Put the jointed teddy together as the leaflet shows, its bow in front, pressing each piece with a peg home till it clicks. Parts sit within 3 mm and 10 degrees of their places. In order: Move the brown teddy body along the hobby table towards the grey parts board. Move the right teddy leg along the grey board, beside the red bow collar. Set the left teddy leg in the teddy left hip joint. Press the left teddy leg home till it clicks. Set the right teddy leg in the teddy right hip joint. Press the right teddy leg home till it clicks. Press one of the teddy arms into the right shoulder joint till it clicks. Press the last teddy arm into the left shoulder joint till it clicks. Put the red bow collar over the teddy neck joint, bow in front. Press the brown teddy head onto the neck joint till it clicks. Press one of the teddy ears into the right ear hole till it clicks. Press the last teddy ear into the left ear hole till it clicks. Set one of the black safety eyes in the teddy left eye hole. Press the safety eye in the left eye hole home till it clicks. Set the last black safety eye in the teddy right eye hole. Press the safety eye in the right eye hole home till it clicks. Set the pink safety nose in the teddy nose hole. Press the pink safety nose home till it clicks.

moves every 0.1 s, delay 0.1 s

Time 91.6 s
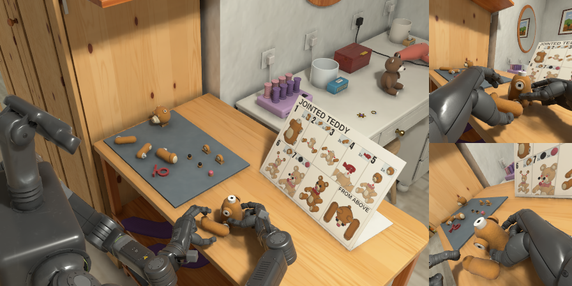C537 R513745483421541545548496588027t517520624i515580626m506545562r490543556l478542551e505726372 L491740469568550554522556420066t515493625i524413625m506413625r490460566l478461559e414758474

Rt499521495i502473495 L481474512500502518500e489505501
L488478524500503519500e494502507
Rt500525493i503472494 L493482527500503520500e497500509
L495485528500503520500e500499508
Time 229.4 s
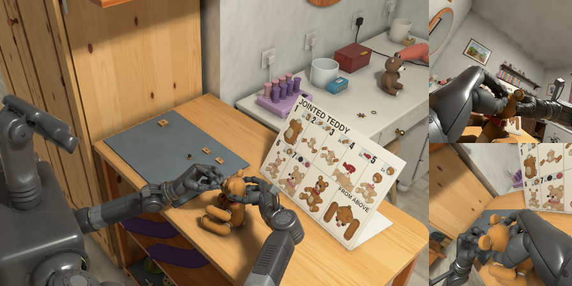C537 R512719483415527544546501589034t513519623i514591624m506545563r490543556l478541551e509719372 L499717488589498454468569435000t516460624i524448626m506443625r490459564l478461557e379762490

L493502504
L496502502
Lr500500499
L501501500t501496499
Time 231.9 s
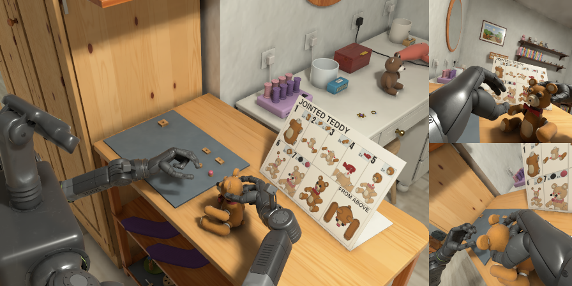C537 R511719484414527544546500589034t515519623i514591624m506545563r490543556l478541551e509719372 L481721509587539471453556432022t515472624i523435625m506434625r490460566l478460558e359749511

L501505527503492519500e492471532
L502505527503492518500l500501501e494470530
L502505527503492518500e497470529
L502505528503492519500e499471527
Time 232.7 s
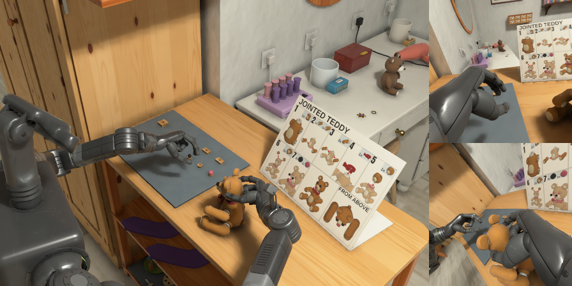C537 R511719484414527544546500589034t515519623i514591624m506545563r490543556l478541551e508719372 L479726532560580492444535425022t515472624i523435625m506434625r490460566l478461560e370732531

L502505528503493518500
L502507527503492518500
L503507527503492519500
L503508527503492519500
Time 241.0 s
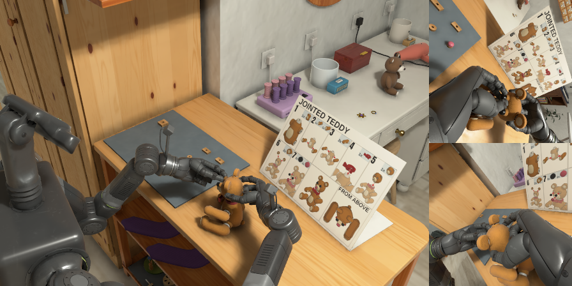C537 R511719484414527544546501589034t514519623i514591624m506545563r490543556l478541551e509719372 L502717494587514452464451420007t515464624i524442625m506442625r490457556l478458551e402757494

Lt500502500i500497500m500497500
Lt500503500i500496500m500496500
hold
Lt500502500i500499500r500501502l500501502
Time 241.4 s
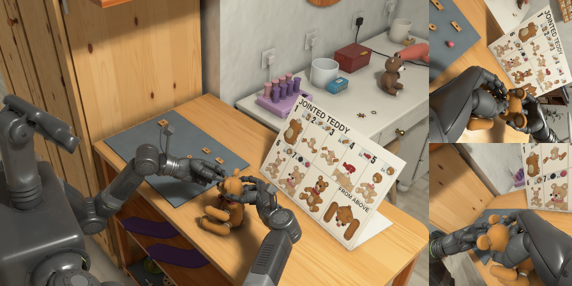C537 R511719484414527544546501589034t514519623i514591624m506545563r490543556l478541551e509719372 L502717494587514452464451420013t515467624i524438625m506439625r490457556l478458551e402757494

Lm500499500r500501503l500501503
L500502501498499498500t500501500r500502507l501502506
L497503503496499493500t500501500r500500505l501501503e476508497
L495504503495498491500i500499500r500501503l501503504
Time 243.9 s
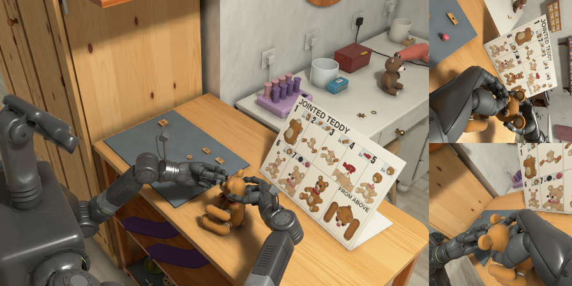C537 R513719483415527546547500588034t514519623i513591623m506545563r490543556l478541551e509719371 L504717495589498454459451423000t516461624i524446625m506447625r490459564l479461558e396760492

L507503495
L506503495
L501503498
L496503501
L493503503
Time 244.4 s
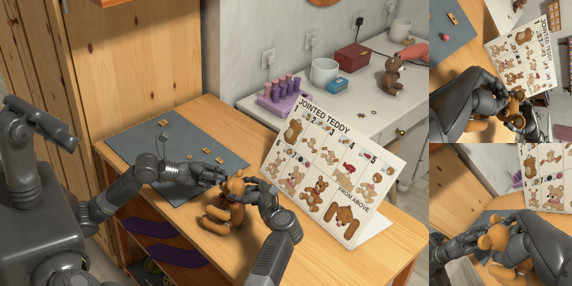C537 R512719484415527545547501588034t514519623i514591624m506545563r490543556l478541551e509719371 L502717495589498454459451423000t516461624i524446625m506447625r490459564l479461558e395760493

L492502503
L495501502r500500499
Lt500496499
Lt500495499i500502499m500502499l500500499
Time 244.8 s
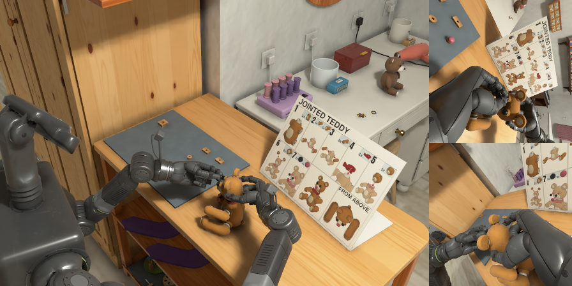C537 R511719484414527544546501589034t514519623i514591624m506545563r490543556l478541551e509719372 L500717496589498454459451423000t515458623i523448625m506449625r490459563l478461557e392760493

Lt500494498i499503498m500503498
Lt501493498i499504499m499504498r500500499
L495502504t500496498i499502499m499502498
L483502510t500505500i500495500m500494500r500500501l501500501
L477502514503501504500t500514501i501487501m501485501r500500502l501500502
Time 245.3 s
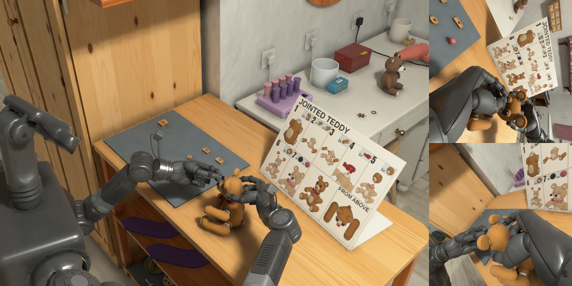C537 R511719484414527544546501589034t514519623i514591624m506545563r490543556l478541551e509719372 L497718498589498454459451423000t515457623i523447625m506448624r490460562l478461557e389760494

L479501514508503509500t500517502i501485501m501483502
L485501515513504513500m500488501r500500502l500500502e479480541
L489503516514504514500r500500502e483477543
L494505518514505515500e487476540
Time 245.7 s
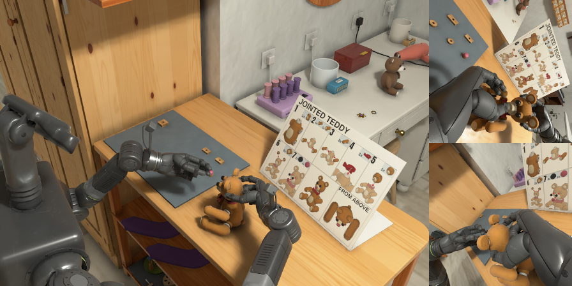C537 R511719484414527544546501589034t514519623i514591624m506545563r490543556l478541551e508719372 L489718504585518451463456418027t515474625i524432626m506432625r490460565l479461559e384754508

L498507519514505516500e491476535
L502506520515505515500e494474532
L504507520515505515500
L506508520514505515500
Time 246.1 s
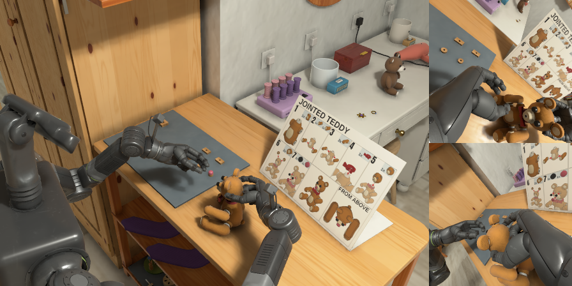C537 R511719484414527544546501589034t514519623i514591624m506545563r490543556l478541551e508719372 L488722512575545452465466413028t515475625i524432626m506432625r490460566l479461560e387744521

L507507520514504515500
Rt504538486 L508507520514504515500
L509507519514504515500
L510507519514505516500
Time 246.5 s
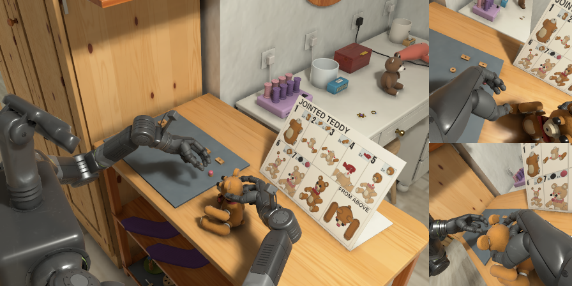C537 R511719484414527544546501589034t514519623i514591624m506545563r490543556l478541551e508719372 L489725520561568459465476409028t515475625i524432626m506432625r490460566l479461560e393735528

L510507518514505515500
L509507519515504515500
L508508518515504515500
L508509518514504515500
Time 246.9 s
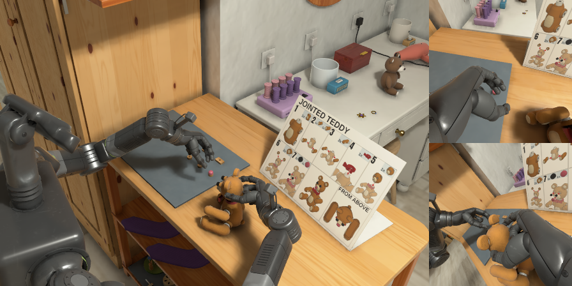C537 R511719484414527544546501589034t514519623i514591624m506545563r490543556l478541551e508719372 L492728528542586471463487408028t515475625i524432626m506432625r490460566l479461560e400727531

L508512517514505515500
L508514516514505515500
L507516514515505515500
L506517511515504514500
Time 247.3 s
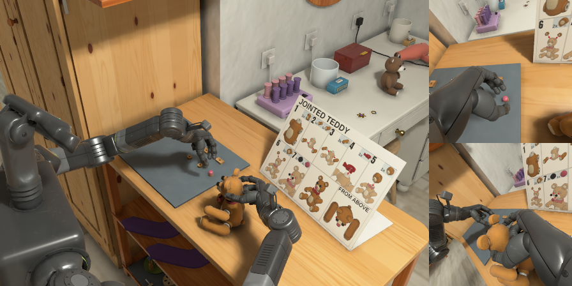C537 R511719484414527544546501589034t514519623i514591624m506545563r490543556l478541551e508719372 L493734536521597487459497409028t515475625i524432626m506432625r490460566l479461560e406722532

L505520507514504514500
L505521504512504512500
L504520502509503509500
L503516501505501506500
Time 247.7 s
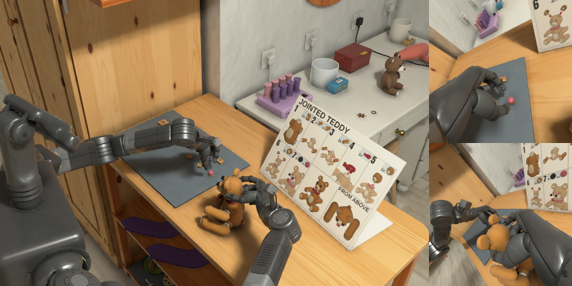C537 R511719484414527544546501589034t514519623i514591624m506545563r490543556l478541551e508719372 L494741538504600503454505412028t515475625i524432626m506432625r490460566l479461560e410721531

L502510500
hold
L502502500500500500500
L502501500
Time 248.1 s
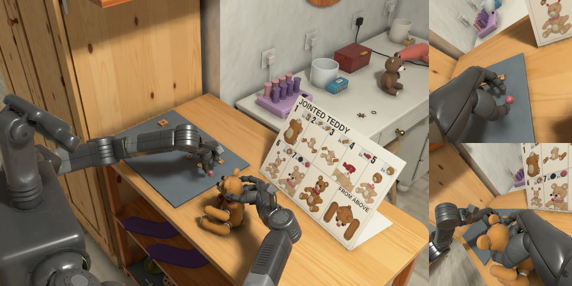C537 R511719484414527544546501589034t514519623i514591624m506545563r490543556l478541551e509719372 L494743538502600505453505412028t515475625i524432626m506432625r490460566l479461560e411721530

hold
hold
hold
L502501500
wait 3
L503509499500501500500
L504515499
L503518500500501500500e484504505
L503514501
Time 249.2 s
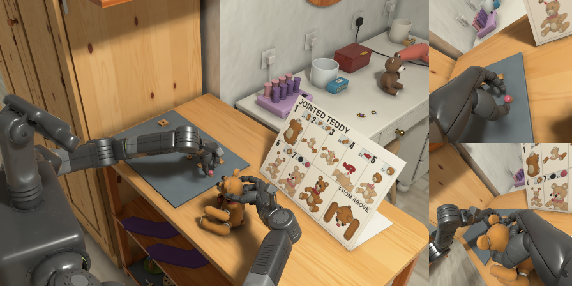C537 R511719484414527544546501589034t514519623i514591624m506545563r490543556l478541551e509719372 L494746538502600505453505412028t515475625i524432626m506432625r490460566l479461560e410722530

L502509501
hold
hold
hold
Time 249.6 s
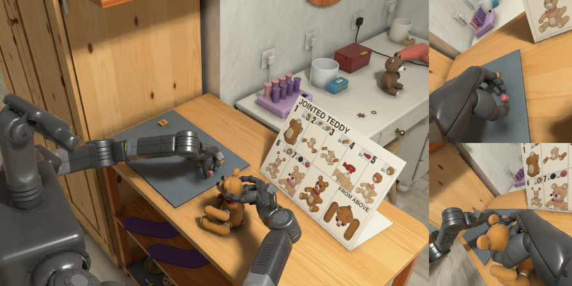C537 R511719484414527544546501589034t514519623i514591624m506545563r490543556l478541551e508719372 L494749539502600505452505412028t515475625i524432626m506432625r490460566l479461560e410723530

Lt500494500i500506500m500505500
Lm500510500
Lt500494500i500506500m500505500
Lt500495500i500506500m500505500
Lt500496499i499503499m500502499
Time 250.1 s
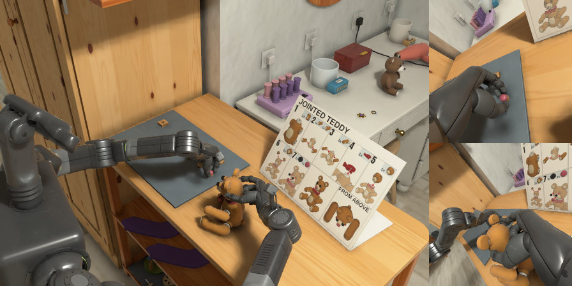C537 R511719484414527544546501589034t514519623i514591624m506545563r490543556l478541551e508719372 L494749539502600505452505412014t515468625i524439626m506439625r490460566l479461560e410723530

Lt501483494i498509497m500509496r500500498l500500498
Lt502474489i498512495m499513494r500500497
Ll501500497
L501497500500500499500t502475489i498513495m499513494r500500497
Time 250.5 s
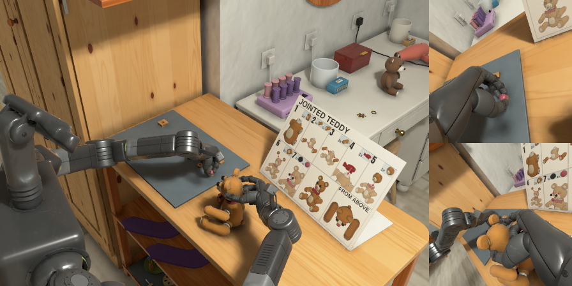C537 R511719484414527544546501589034t514519623i514591624m506545563r490543556l478541551e508719372 L494749538502600505452505412008t516464624i524442625m506441624r490460563l479461558e410723530

L501487500499500497500t502476490r500500497l501499497
L501480499497500493500t502478491i497511496m500512495
L500479497494500488500t502479491m500511495r500500497l500500498
L498481494491500485500t501481493i498509497m500510496l500500498
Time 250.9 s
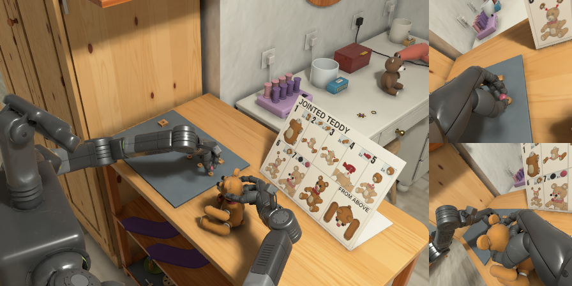C537 R511719484414527544546501589034t514519623i514591624m506545563r490543556l478541551e508719372 L494742538512599501453506412008t516464624i523442625m506441625r490460560l479460555e407722531

L498482490490500483500t501483494i499509497m500509496r500499497l500500498
L497484486491500483500t501484494i499508497l500499498
L497488483491500483500t500486495m500508496l500499498
L496491481491500483500t500487496i498506498m500507497r499499498
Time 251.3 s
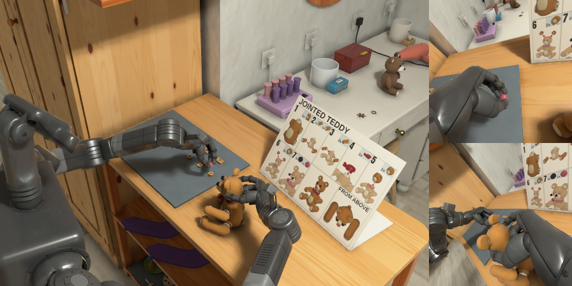C537 R511719484414527544546501589034t514519623i514591624m506545563r490543556l478541551e508719372 L493735532535593489454506411008t516465624i524442625m506441625r490459558l479459552e399726532

L495493479490500483500l500499499
L494495479490500483500i499506498r499499499e461512500
L494496479490500482500t501486495r500499499e460512499
L494497479491500482500e460513496
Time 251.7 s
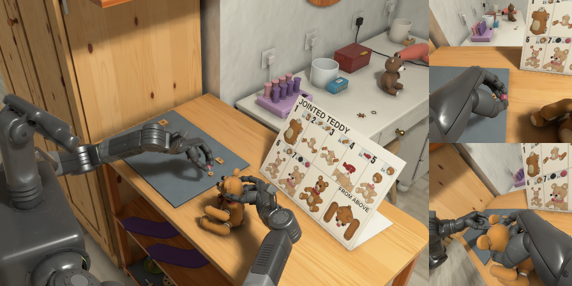C537 R511719484414527544546500589034t514519623i514591624m506545563r490543556l478541551e509719372 L491731523556580477456505410009t515465624i524442625m506441625r490458556l478458551e389731531

L494497478491500483500t500487496i499505498
L494497478490500483500
L494497478490500482500
L495497478491500482500
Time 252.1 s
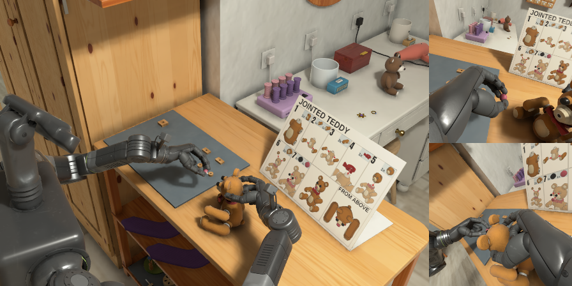C537 R511719484414527544546500589034t514519623i514591624m506545563r490543556l478541551e509719372 L488728514573560468457504410009t515465624i524442625m506441625r490457556l478458551e379739526

L496497477491500483500
L498497478491500483500
L500497477490500482500
L503497478490500482500
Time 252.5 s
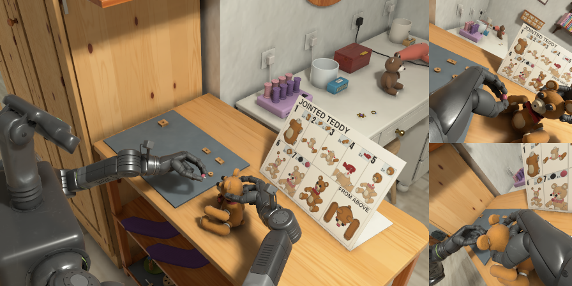C537 R511719484414527544546500589034t514519623i514591624m506545563r490543556l478541551e509719372 L487725505585536462458503409009t515465624i524442625m506441625r490457556l478458551e372749515

L506498479491500483500e481522464
L510499481491500484500e487520463
L514501484491500484500e492519462
L517502487493499487500e497516465
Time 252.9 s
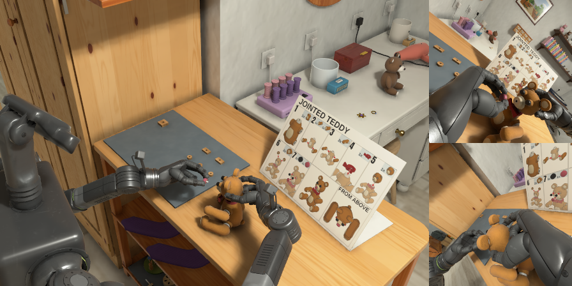C537 R511719484414527544546500589034t514519623i514591624m506545563r490543556l478541551e509719372 L490723497590510459458502409009t515465624i524442625m506441625r490457556l478458551e372758500

L517503490495499491500
L514502492497500495500
hold
hold
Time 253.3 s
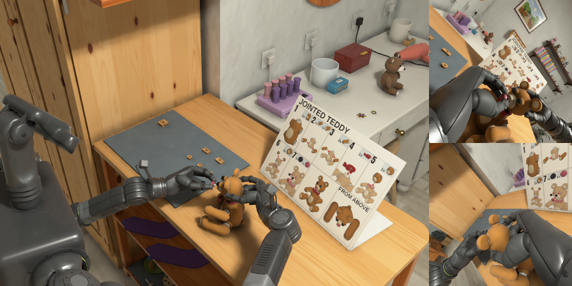C537 R511719484414527544546500589034t514519623i514591624m506545563r490543556l478541551e508719372 L495723494591500459459501409009t515465624i524442625m506441625r490457556l478458551e375762492

hold
L503501500500500500500
L505500500
L506500499
L506501498
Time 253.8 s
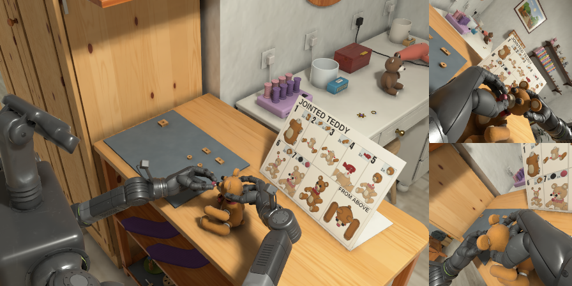C537 R511719484414527544546501589034t514519623i514591624m506545563r490543556l478541551e508719372 L496723494591500459459501409009t515465624i524442625m506441625r490457556l478458551e377762492

L505502498
L505502498
L505502498
L505502498
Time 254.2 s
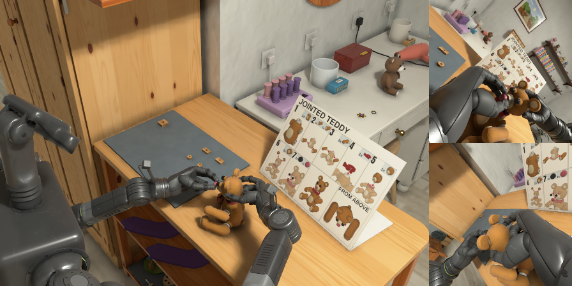C537 R511719484414527544546501589034t514519623i514591624m506545563r490543556l478541551e508719372 L497723493591500459459501409009t515465624i524442625m506441625r490457556l478458551e378762491

hold
L503501499t501487495
hold
hold
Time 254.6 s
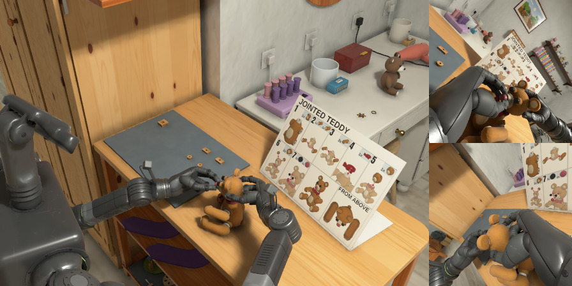C537 R511719484414527544546501589034t514519623i514591624m506545563r490543556l478541551e508719372 L498723493591500459459501409009t515465624i524442625m506441625r490457556l478458551e378762491

Lt501493498i499502499m500504498
Lt500500501i500500501m500500501
Lt500501500i500499500m500499500
Lt500501500i500498500m500498500
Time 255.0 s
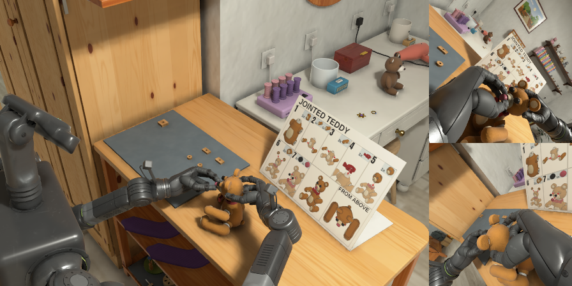C537 R511719484414527544546501589034t514519623i514591624m506545563r490543556l478541551e508719372 L498723493591500459459501409011t515467625i524441625m506441625r490457556l478458551e378762491

Lt500501499i500497499m500497500
Lt500502500i500497500m500496501
Lt500505500i500496500m500494501r500500503l500500502
Li500496501m500494501r500501504l500501503
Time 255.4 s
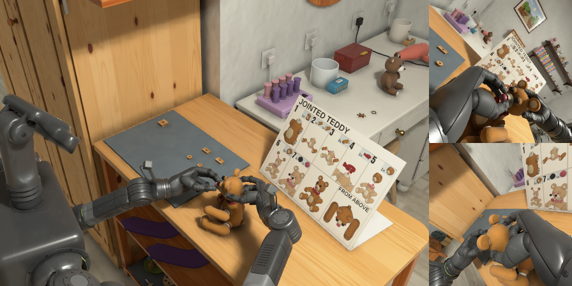C537 R511719484414527544546501589034t514519623i514591624m506545563r490543556l478541551e508719372 L498723493591500459459501409016t515469624i524438625m506438625r490457556l478458551e379762491

L502502500t500503500m500497500r500502507l501503504
Ll501502505
L500502501500501500500r500500504l500500503
L498502503500503499500r500500502l500500503
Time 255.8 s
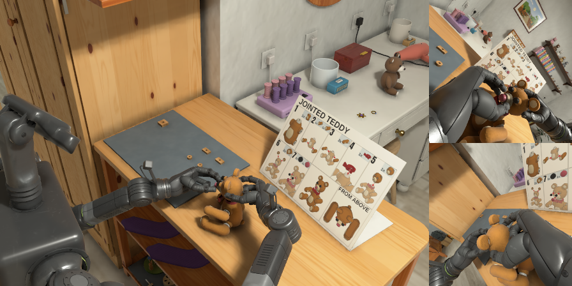C537 R511719484414527544546501589034t514519623i514591624m506545563r490543556l478541551e508719372 L498723493591500458458501409023t515472624i524435625m506434625r490459563l479461556e378762491

L496502504500505499500r500500502
L496502504499505500500l501501502
L497502503r500500502
L500502501500501500500
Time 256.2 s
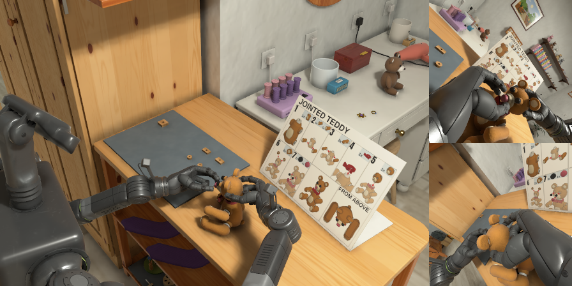C537 R511719484414527544546501589034t514519623i514591624m506545563r490543556l478541551e508719372 L496723494588499453453501412023t515472624i524435626m506434625r490459565l479461559e375759497

hold
hold
hold
L500502501t500498500i500503500m500502500
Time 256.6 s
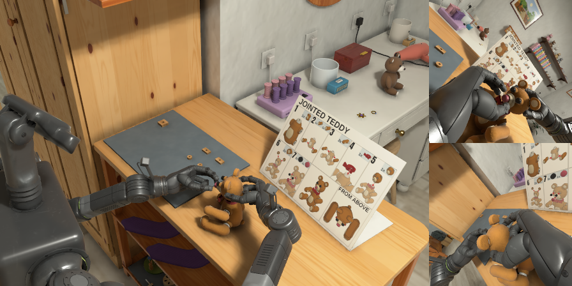C537 R511719484414527544546501589034t514519623i514591624m506545563r490543556l478541551e508719372 L495723494588499453453501412023t515472624i524435626m506434625r490459566l479461559e375759497

L499502501t500496500i500505500m500505500
Lt500496500i500506500
Lt500496500i500506500m500505500
L505502498t500496500i500505500m500505500
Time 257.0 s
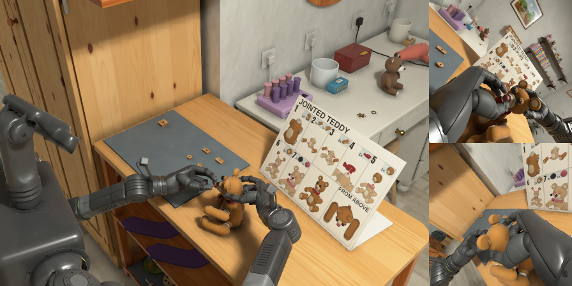C537 R511719484414527544546501589034t514519623i514591624m506545563r490543556l478541551e508719372 L495723494588499453453501412014t515468624i524441626m506439625r490459566l479461559e374759498

L509502496m500505500
L510501495t500496500
L510501495t500499499i499502499m500501499
L510501495t501489496i498506497m500505497r500500498l500499499
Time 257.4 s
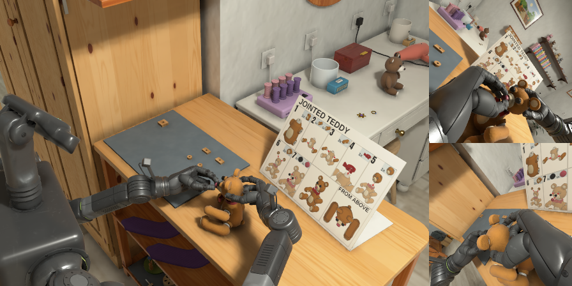C537 R511719484414527544546501589034t514519623i514591624m506545563r490543556l478541551e509719372 L497723494588499453453501412008t515466624i524444625m506443625r490459566l479461559e377760496

L511502494t502480492i498511496m499509495r500500497l500500497
L511503494t503472488i497514494m499512494l501500497
L510503493t504467484i496516493m499516492r500500497l501500497
L509503494i496516493r500500497l501499497
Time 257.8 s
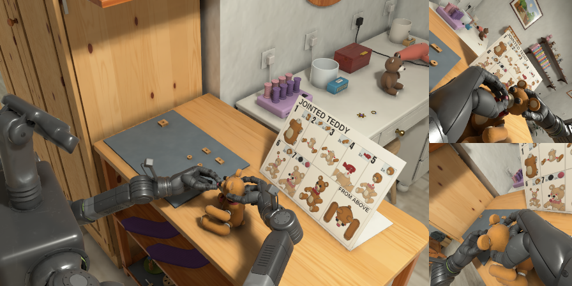C537 R512719483415527545547500588034t514519623i514591624m506545563r490543556l478541551e509719372 L499722493588499453453502412005t515464623i523445625m506443625r490459563l479461556e379760495

Lt504469485
Lt504471486i498516493m498515492r500500497l500500498
L506503495t503474488i497514494m497514493l500500498
L501503498t502477490i497512495m497512494r500499497
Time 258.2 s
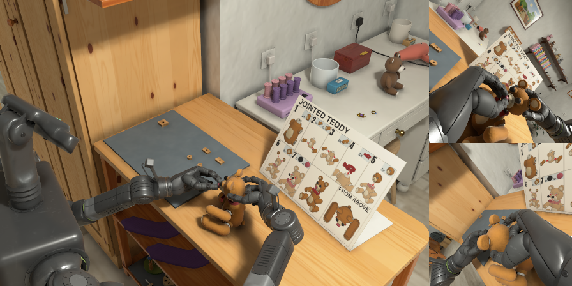C537 R513719483415527545547500588034t514519623i514591624m506545563r490543556l478541551e509719371 L499722493589499453454502411005t516463623i524445625m507442625r490459559l479460553e379760495

L496504501t502480492i498511496m499511495l500499498
L493503503t503481493m500510495r500499498
L492502504t503482493i498510496r499499498l500499499
L494501503t502485494i497509496m499509495l500499499
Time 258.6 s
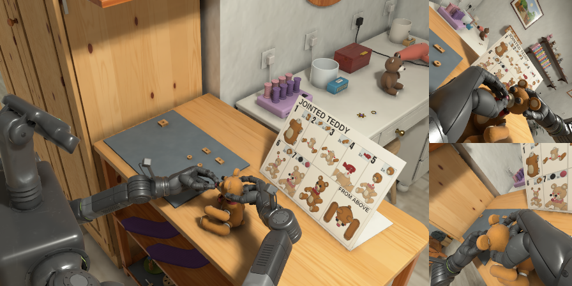C537 R511719484414527544546500589034t515519623i514591624m506545563r490543556l478541551e508719372 L496723494588499453453501412000t516458622i524448624m506442625r490458557l479459551e375760497

Lt501489496i498507497m499510496r499499499
Lt501494498i499504498m500503499r500499499l500499500
hold
L502502500t500508504i500495502m501495503r500502507l501502507
Lt500507504l501502506
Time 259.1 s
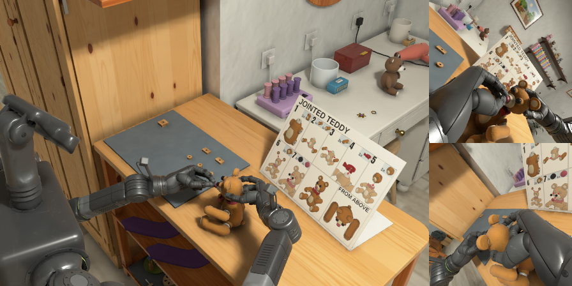C537 R511719484414527544546500589034t515519623i514591624m506545563r490543556l478541551e508719372 L495723494588499453453501412000t515456621i523448624m506448623r490457556l478458551e374759497

Li500496501
R502502500 L502501499r500500502l500500502
Lr500500502l500500502
hold
Lr500500502l500500502
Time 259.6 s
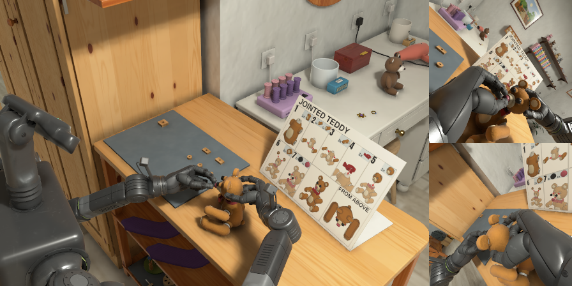C537 R511719484414527544546501589034t514519623i514591624m506545563r490543556l478541551e509719372 L495723494588499453453501412004t515463625i523443625m506444626r490459565l478460559e374760497

Lr500500502
L499502502
L489502507m500500499
L479499512
L472488515
